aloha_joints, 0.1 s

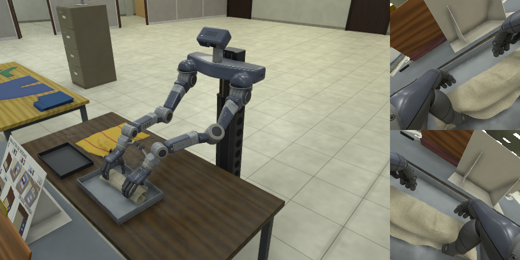R joints -10 64 -5 28 -1 -45 19, 778 -56 46, 16 15 -98, 99 -3 16, 80, tips 15 -1 124, 21 94 125, 4 95 126, -12 95 122, -28 95 107. L joints 5 68 -51 27 42 -39 19, 782 102 38, 15 -16 -97, -99 3 -16, 80, tips 15 1 124, 21 -94 125, 4 -95 125, -12 -95 121, -28 -94 107. Torso joints 532. Base. Camera 1397 1125 990, -63 -61 -48, -69 72 -1
[0.090, 1.188, -0.897, 0.477, 0.729, -0.687, 0.332, 0.83, 0.015, 0.001, 0.124, 0.021, -0.094, 0.125, 0.004, -0.095, 0.125, -0.012, -0.095, 0.121, -0.028, -0.094, 0.107, -0.181, 1.110, -0.081, 0.495, -0.016, -0.784, 0.327, 0.84, 0.015, -0.001, 0.124, 0.021, 0.094, 0.125, 0.004, 0.095, 0.126, -0.012, 0.095, 0.122, -0.028, 0.095, 0.107, 0.532, 0.000, 0.000, 0.000]

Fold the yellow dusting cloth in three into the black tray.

[0.116, 1.219, -0.932, 0.532, 0.747, -0.742, 0.363, 0.83, 0.015, 0.000, 0.124, 0.021, -0.094, 0.125, 0.004, -0.095, 0.125, -0.012, -0.095, 0.121, -0.028, -0.096, 0.107, -0.181, 1.126, -0.079, 0.545, -0.013, -0.851, 0.322, 0.84, 0.015, -0.001, 0.124, 0.021, 0.094, 0.125, 0.004, 0.095, 0.126, -0.012, 0.095, 0.122, -0.028, 0.096, 0.107, 0.532, 0.000, 0.000, 0.000]
